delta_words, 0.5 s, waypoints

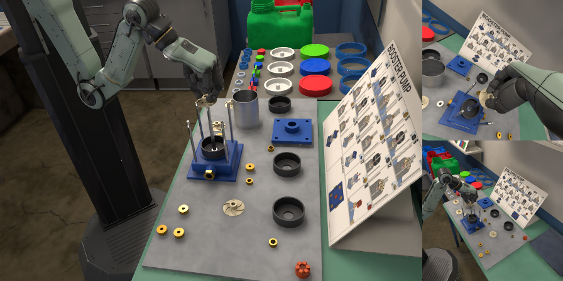R -79 486 836, 0 100 0, 95 0 -33, 13, tips 19 40 149, 30 71 150, 8 72 150, -13 50 73. Base. Camera 1548, -8 61 79, 99 13 0

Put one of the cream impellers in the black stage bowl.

R tipaway 0 close 4t501503499i500501500m500498499r500500501 B500500500
